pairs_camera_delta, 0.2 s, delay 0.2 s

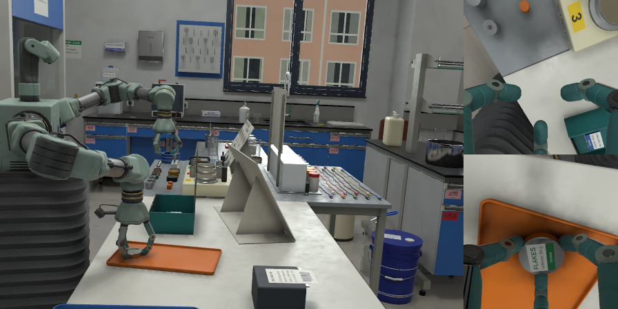R -287 277 1349, -4 98 17, 34 -15 93, 50, tips 0 -32 146, 29 17 146, -29 17 146. L -286 -5 1968, -5 98 17, 98 2 18, 52, tips 0 34 135, 29 -17 135, -29 -17 135. Base. Camera 1389, 5 -98 -17

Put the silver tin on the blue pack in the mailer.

R: position x=+8 y=-42 z=+13 rotation rx=+0.0 ry=-1.5 rz=-0.1 grip=-15 thumb thumb_x=+0 thumb_y=+12 thumb_z=-4 index index_x=-14 index_y=-8 index_z=-5 middle middle_x=+15 middle_y=-10 middle_z=-6 | L: position x=+0 y=+0 z=+0 rotation rx=-0.1 ry=+0.0 rz=-0.1 grip=+1 thumb thumb_x=+0 thumb_y=+0 thumb_z=+0 index index_x=+0 index_y=+0 index_z=+0 middle middle_x=+0 middle_y=+1 middle_z=+0
